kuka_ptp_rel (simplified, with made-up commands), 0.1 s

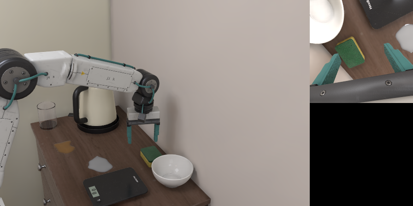R joints -1 16 95 0 70 -65, 811 -23 132, -1 0 -100, -91 41 1, 86. Camera 231 -874 780, 54 72 -44, 81 -58 3

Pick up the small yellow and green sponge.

PTP_REL {A1 -0.47, A2 2.40, A3 -1.83, A4 -0.05, A5 -0.47, A6 -3.25}
